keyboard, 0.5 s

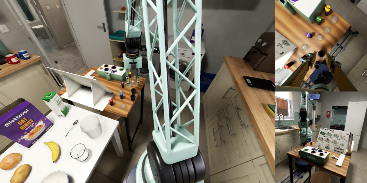R -38 550 673, -2 100 2, 99 1 16, 46. Base. Camera 659, 0 69 73, 100 0 0

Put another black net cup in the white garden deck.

> d3 f20 s4
